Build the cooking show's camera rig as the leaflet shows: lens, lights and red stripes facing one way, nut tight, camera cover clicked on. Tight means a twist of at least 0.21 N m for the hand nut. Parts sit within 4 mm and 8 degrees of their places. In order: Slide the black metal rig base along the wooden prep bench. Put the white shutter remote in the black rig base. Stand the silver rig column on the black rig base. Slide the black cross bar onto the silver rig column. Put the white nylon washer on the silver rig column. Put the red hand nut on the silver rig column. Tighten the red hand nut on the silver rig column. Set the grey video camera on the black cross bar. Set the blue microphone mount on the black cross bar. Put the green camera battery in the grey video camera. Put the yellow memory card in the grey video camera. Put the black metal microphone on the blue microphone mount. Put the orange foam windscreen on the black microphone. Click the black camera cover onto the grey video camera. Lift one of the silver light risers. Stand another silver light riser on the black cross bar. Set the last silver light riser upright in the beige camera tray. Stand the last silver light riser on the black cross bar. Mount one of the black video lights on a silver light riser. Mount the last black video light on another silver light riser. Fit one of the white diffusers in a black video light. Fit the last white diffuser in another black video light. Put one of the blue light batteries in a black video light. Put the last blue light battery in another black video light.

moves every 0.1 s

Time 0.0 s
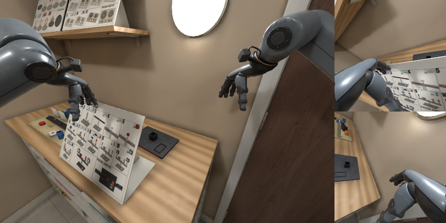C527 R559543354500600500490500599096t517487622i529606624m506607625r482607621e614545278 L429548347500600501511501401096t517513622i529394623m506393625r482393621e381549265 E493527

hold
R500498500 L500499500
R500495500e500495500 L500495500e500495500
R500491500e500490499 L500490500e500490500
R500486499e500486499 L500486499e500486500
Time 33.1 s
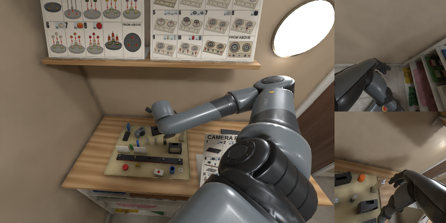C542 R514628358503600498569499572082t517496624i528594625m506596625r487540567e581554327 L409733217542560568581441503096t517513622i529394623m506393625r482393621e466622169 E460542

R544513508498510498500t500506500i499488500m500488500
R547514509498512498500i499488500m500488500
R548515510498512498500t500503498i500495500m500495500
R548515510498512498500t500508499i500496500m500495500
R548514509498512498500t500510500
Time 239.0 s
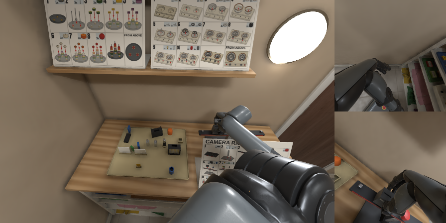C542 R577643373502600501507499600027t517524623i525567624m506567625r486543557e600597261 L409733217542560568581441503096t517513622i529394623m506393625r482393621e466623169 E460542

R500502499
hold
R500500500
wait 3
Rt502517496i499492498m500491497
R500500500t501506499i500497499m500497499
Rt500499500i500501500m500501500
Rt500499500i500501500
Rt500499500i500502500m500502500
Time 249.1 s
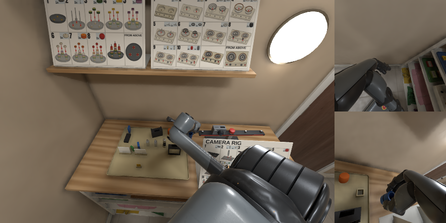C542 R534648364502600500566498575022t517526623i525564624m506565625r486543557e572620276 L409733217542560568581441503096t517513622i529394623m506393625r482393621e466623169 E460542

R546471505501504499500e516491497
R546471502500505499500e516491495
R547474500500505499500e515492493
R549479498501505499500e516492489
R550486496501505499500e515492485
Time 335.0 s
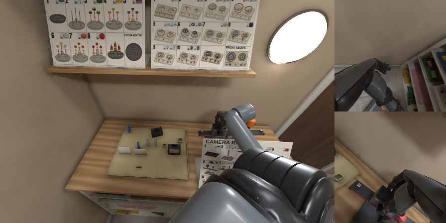C542 R578641373501600500500500600027t517524623i525567625m506567624r486543556e588610261 L409733217542560568581441503096t517513622i529394623m506393625r482393621e466622169 E460542

R500500500t500499500i500501500m500501500
Rt500499500i500502500m500502500
Rt500498500i500503500m500503500
Rt500493500i501509500m500509500r500499504
Rt500494500i501507500r500497506
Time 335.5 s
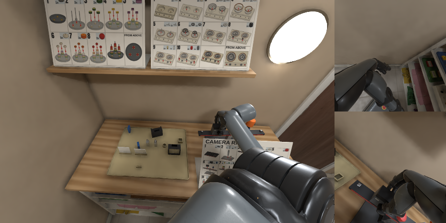C542 R578641373501600500500500600036t517520623i526572625m506572625r486543557e588610261 L409733217542560568581441503096t517513622i529394623m506393625r482393621e466622169 E460542

Rt500496500r500497507
Rr500499506
R500496500r500500504
R500488500t500501500r500500503
R496481500
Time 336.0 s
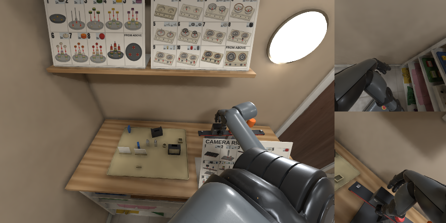C542 R578638373501600500499500600045t517516623i526577625m506577625r487540566e589610261 L409733217542560568581441503096t517513622i529394623m506393625r482393621e466622169 E460542

R490475499
R478481500t500505500i500495500m500495500
R463498500500501500500
R453511501t500501500i500499500m500499500
R450516501499501500500t501509499i500496499m500496499r500500499
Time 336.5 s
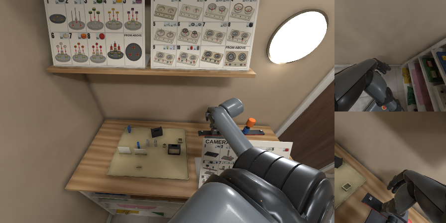C542 R563633373501600500501500600037t517520623i526573625m506573625r487540567e586612266 L409733217542560568581441503096t517513622i529394623m506393625r482393621e466622169 E460542

R449518501t500501500i500499500m500499500r500501500
R450518500500501500500t500506499i500495499m500496499r500500499
R451518500t499497500i500501500m500500501r500500501
R451517500500501501500
R451518501t500497501
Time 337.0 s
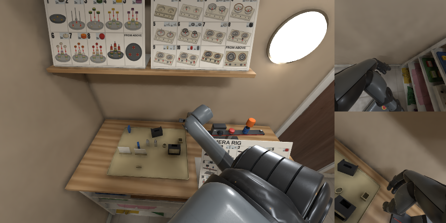C542 R533644374501600500503500600033t517522623i526572624m506572625r487540567e575619272 L409733217542560568581441503096t517513622i529394623m506393625r482393621e466622169 E460542

R450518501500501500500
R450518500500501500500
R451518500
R451518500500501501500e474506514
R450517500
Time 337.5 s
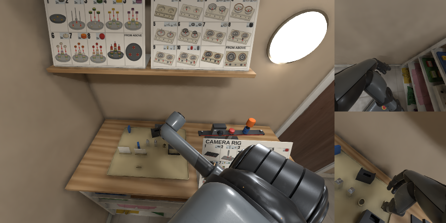C542 R508653374501600499505501600034t517521624i526572624m506572625r487540567e561624280 L409733217542560568581441503096t517513622i529394623m506393625r482393621e466622169 E460542

R451517500500501500500
R451518501
R451518501
R453517500500501501500
R458515500
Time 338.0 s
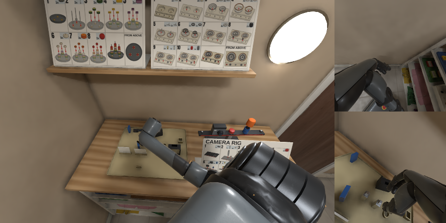C542 R479664375501600499506501600034t517521624i526572624m506572625r487540567e543626287 L409733217542560568581441503096t517513622i529394623m506393625r482393621e466622169 E460542

R465512500e479497511
R474509499e489496513
R484506500e496496512
R492503500500501500500e498498508
R497501500
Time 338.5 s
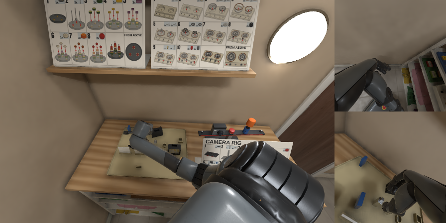C542 R468668375501600499507501600034t517521624i526572624m506572625r487540567e536624293 L409733217542560568581441503096t517513622i529394623m506393625r482393621e466622169 E460542

R498501500
hold
hold
hold
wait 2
R500504500
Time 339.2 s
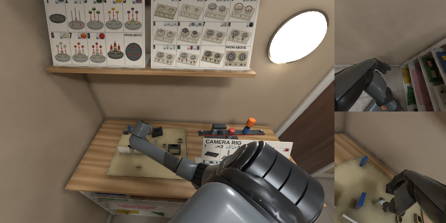C542 R468668375501600499507501600034t517521624i526572624m506572625r487540567e536624293 L409733217542560568581441503096t517513622i529394623m506393625r482393621e466622169 E460542

R499509500
R499516500501499500500
R499521500
R500525500
R500523500
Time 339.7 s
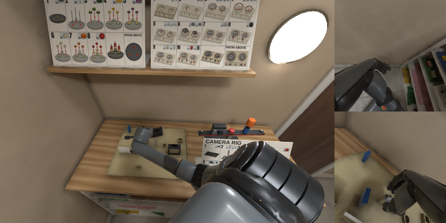C542 R468678375501600500507500600034t517521624i526572624m506572625r487540567e535624293 L409733217542560568581441503096t517513622i529394623m506393625r482393621e466622169 E460542

R500518499501500501500
R500512499
R500506500500500500500
R500501500
hold
Rt500504500i500498501m500496500
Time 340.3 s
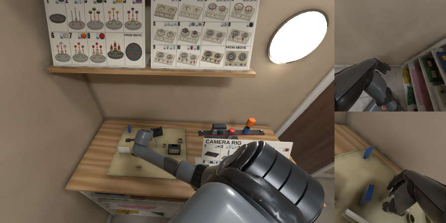C542 R468683375501600501506499600034t517521624i526572624m506572625r487540567e535624292 L409733217542560568581441503096t517513622i529394623m506393625r482393621e466622169 E460542

R500500500t500506500i500496501m500494500
Rt500506500i500495500m500494500
Rt500505500i499493500m500494500
Rt500504500i499493500m500494500
Rt500505500i499494500m500494500
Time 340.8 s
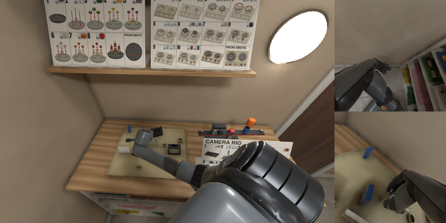C542 R468683375501600501506499600019t517529624i525565625m506563625r487540567e535624292 L409733217542560568581441503096t517513622i529394623m506393625r482393621e466622169 E460542

Rt500505500i499493500m500494500
Rt500500499i499493499m500499499
Rt500503499i500497499m500497498
Rt501508497i500497498m500496497r500500498
Rt501511498r500500497
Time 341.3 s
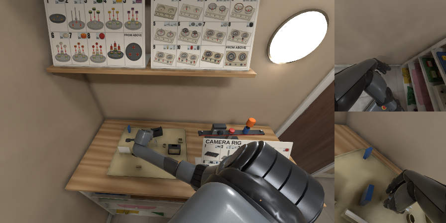C542 R468683375501600501506499600015t517529624i525560625m506561625r487540567e535624292 L409733217542560568581441503096t517513622i529394623m506393625r482393621e466622169 E460542

Rm500496499
Ri500496499r500500497
R500498500r500500497
R500495500t500508498r500500497
R500492500
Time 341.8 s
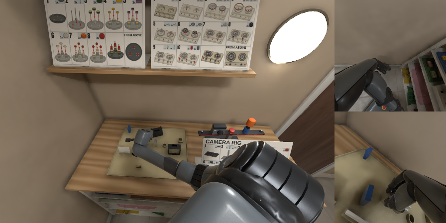C542 R468682375501600501506499600014t517531624i525561625m506561625r487540562e535624292 L409733217542560568581441503096t517513622i529394623m506393625r482393621e466622169 E460542

R500491500r500500497
R500491500
R500492500
R500495500t501508498r500501498
hold
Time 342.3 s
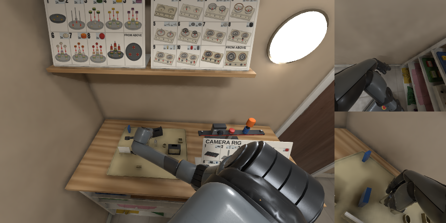C542 R468678375501600501506499600011t517533624i525559624m506561625r487541559e535624292 L409733217542560568581441503096t517513622i529394623m506393625r482393621e466622169 E460542

Rm500494498r500501499
hold
R500498500r500501499
R501492500
R503485500
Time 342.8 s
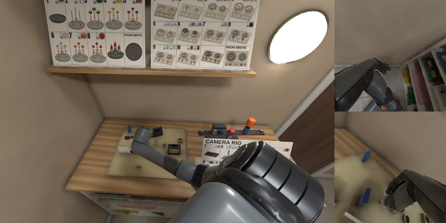C542 R468676375501600501506499600011t518533624i525558624m506560625r487542557e535624292 L409733217542560568581441503096t517513622i529394623m506393625r482393621e466622169 E460542

R507476500
R513470500e513499501
R525469500
R537471500499499499500t499508498i500498500
R545476499499498499500t499509497i500497499m500493497
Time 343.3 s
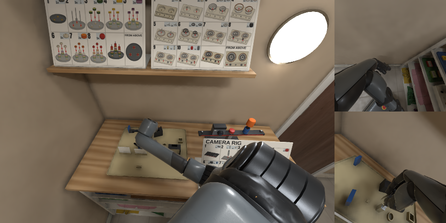C542 R479662375501600500506500600011t518533624i525558624m506560625r486542557e545624291 L409733217542560568581441502096t517513622i529394623m506393625r482393621e466622169 E460542

R548481499t499510497r500501500
R550483500500499499500i500497499
R550483500499499498500
R549483500499499498500
R549483499499499499500e532492489
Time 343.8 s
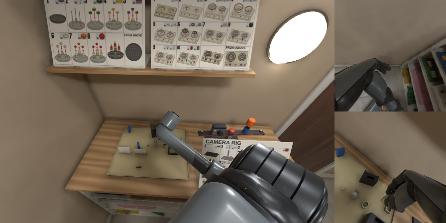C542 R505652374503600500503500600010t517533623i524557624m506561625r486543557e562623284 L409733217542560568581441502096t517513622i529394623m506393625r482393621e466622169 E460542

R549483499499499499500e532490489
R549483500500499499500t500508498i500499500
R549483500500499499500t500507498
R549483499499499498500t500508498
R548484500499499498500t500509497i500498499
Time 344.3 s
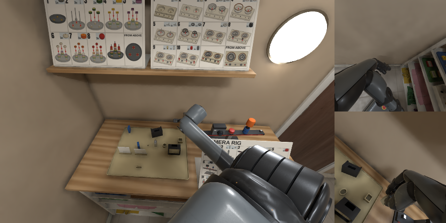C542 R532642374504600499501501600010t517533623i524557624m506561625r486543557e578617276 L409733217542560568581441502096t517513622i529394623m506393625r482393621e466622169 E460542

R546486500499499499500
R540491500500499499500
R532497500500499499500
R521503499m500492497
R511506500500500499500t500508498i500499500m500493497
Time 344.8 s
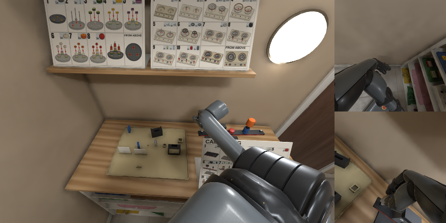C542 R552639373505600498499502600010t517533623i524557624m506561625r486543557e585613270 L409733217542560568581441502096t517513622i529394623m506393625r482393621e465622169 E460542

R505505500t499506498
R502503500m500494497
R501501500
R501501500
hold
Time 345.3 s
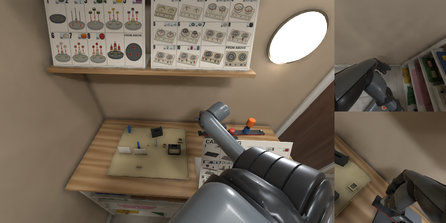C542 R554640373506600498499502600010t517532623i524557624m506560625r486543557e586612269 L409733217542560568581441503096t517513622i529394623m506393625r482393621e466622169 E460542

hold
hold
R499501499503500500500
R499503498508501500500
R499503497508502500500
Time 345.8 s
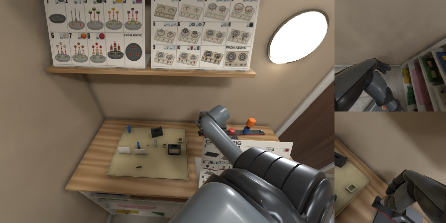C542 R554642373506600505500495600010t517532623i524557624m506560625r486543557e585613265 L409733217542560568581441503096t517513622i529394623m506393625r482393621e466622169 E460542

R499503498
R499503500
R500504501501500500500
R500504501
R501504500
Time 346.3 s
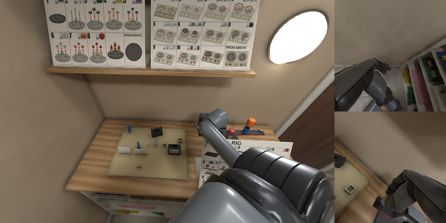C542 R553643373506600508501492600010t517533623i524557624m506560625r486543557e584614262 L409733217542560568581441503096t517513622i529394623m506393625r482393621e466622169 E460542

R501504499
R501505499
R500500500t500508498m500493497
hold
hold
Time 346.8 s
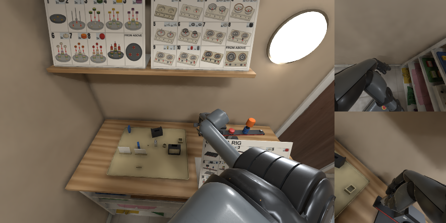C542 R553643373506600508501492600010t517533623i524557624m506561625r486543557e584614262 L409733217542560568581441503096t517513622i529394623m506393625r482393621e466622169 E460542

hold
hold
hold
R501497500t500506499
R501495500
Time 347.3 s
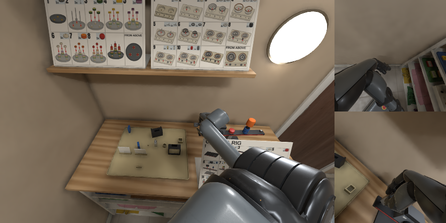C542 R554643373506600508501492600010t517533623i524557624m506561625r486543557e584614263 L409733217542560568581441503096t517513622i529394623m506393625r482393621e466622169 E460542

R500495500
R499496500m500494498
R499497500
hold
hold
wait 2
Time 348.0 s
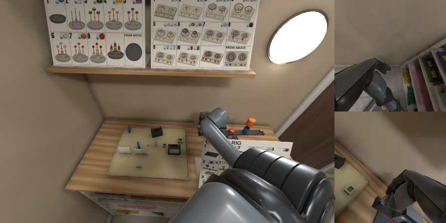C542 R553641373506600508501492600010t517533623i524557624m506561625r486543557e584614263 L409733217542560568581441503096t517513622i529394623m506393625r482393621e466622169 E460542

hold
R499501501499503499500
R499502502499505498500
R499502501499504498500
R500502500
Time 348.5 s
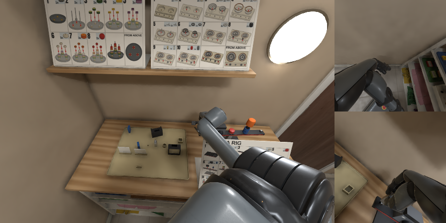C542 R553642373509599506506494600010t517533623i524557624m506561625r486543557e583615265 L409733217542560568581441503096t517513622i529394623m506393625r482393621e466622169 E460542

R500502500
R500503500
R500504500
R500504500
R500504500
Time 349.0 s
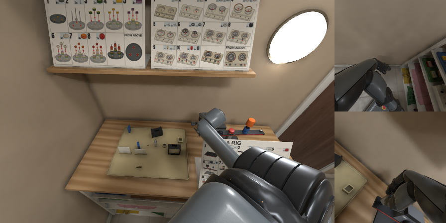C542 R553643374509599506506493600010t517533623i524557624m506561625r486543557e582615265 L409733217542560568581441503096t517513622i529394623m506393625r482393621e466622169 E460542

R500506500
R500499500t500508498m500492497
R501498500
hold
hold
hold
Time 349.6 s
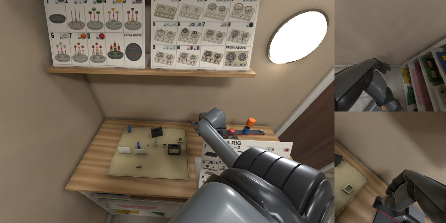C542 R553644373509599506506494600010t517533624i524557624m506560625r486543557e582615265 L409733217542560568581441503096t517513622i529394623m506393625r482393621e466622169 E460542

hold
R500496499
R500494499
R500494500t500509497i500499499
R500496500
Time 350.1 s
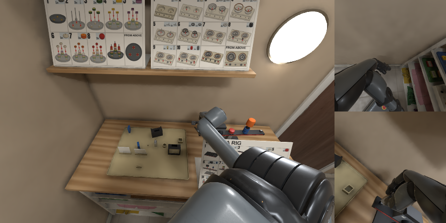C542 R553642373509599506506494600010t517533623i524557624m506560625r486543557e583615265 L409733217542560568581441503096t517513622i529394623m506393625r482393621e466622169 E460542

hold
R500499500
hold
hold
R500500499501502500500
R499501498502506501500
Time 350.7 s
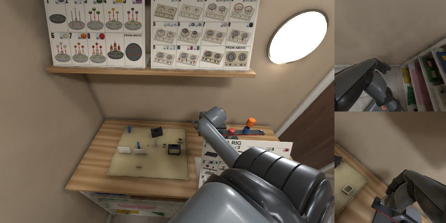C542 R553641373509599506507493600009t517533623i524557623m506561625r486543557e582615265 L409733217542560568581441503096t517513622i529394623m506393625r482393621e466622169 E460542

R498502497502506501500
R499502498501503500500
R500503499
R501503500
R501504500
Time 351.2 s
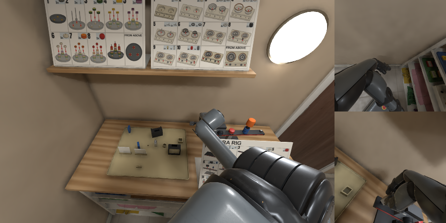C542 R553642372509599508513491599009t517533623i524557623m506561625r486543557e580616263 L409733217542560568581441503096t517513622i529394623m506393625r482393621e466622169 E460542

R500504500
R500504500
R500504500
R500504500
R500505500
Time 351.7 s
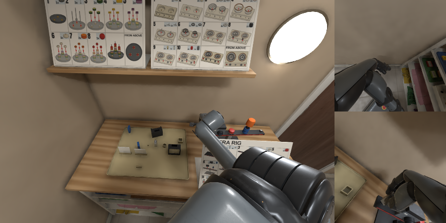C542 R553644373509599508513491599009t517533623i524557623m506561625r486543557e580617263 L409733217542560568581441503096t517513622i529394623m506393625r482393621e466622169 E460542

R500500500
hold
hold
Rt499508498m500491496
hold
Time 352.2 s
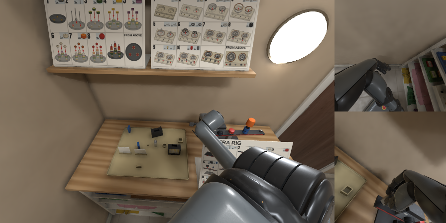C542 R553644373509599508513491599009t517533623i524557623m506561625r486543557e580617263 L409733217542560568581441503096t517513622i529394623m506393625r482393621e466622169 E460542

hold
hold
hold
R501502500
hold
R500501500
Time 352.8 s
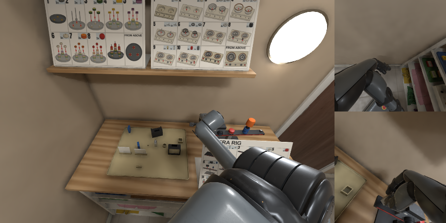C542 R553644373509599508513491599009t517533623i524557623m506560625r486543557e580617263 L409733217542560568581441503096t517513622i529394623m506393625r482393621e466622169 E460542

R501500501
R501500501
R501499501
R500498499
R499499498
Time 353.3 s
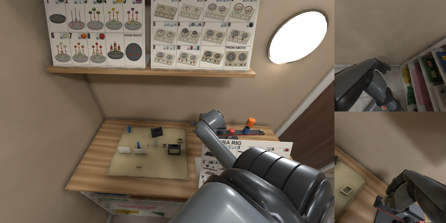C542 R553644372509599507513491599009t517533623i524557623m506560625r486543557e580616263 L409733217542560568581441503096t517513622i529394623m506393625r482393621e466622169 E460542

R499501499
hold
R500502500
R500502500
R500502500t499509497i500500501
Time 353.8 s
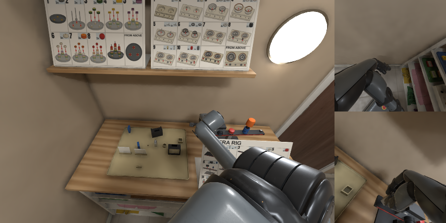C542 R553644372509599508513491599009t517533623i524557623m506560625r486543557e580617263 L409733217542560568581441503096t517513622i529394623m506393625r482393621e466622169 E460542

R501502500
R501503500
hold
hold
hold
R501502500
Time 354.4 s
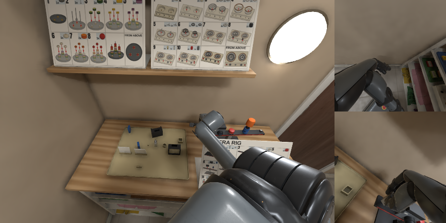C542 R553644372509599508513491599009t517533623i524557624m506560625r486543557e580617263 L409733217542560568581441502096t517513622i529394623m506393625r482393621e466623169 E460542

hold
hold
hold
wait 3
R500501501
R499500501
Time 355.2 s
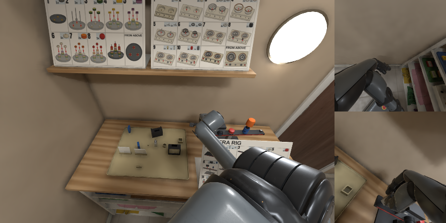C542 R553644372509599508513491599009t517533623i524557624m506560625r486543557e580617263 L409733217542560568581441502096t517513622i529394623m506393625r482393621e466622169 E460542

hold
R500500501
R500498501
R500499501
R499501501
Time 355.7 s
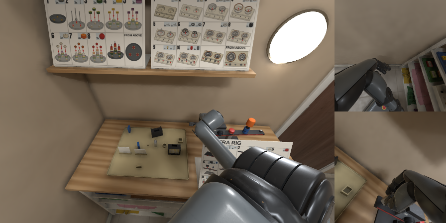C542 R553644373509599508513491599009t517533623i524557624m506560625r486543557e580617263 L409733217542560568581441503096t517513622i529394623m506393625r482393621e466622169 E460542

R499502501
R500502500
hold
hold
R501501499
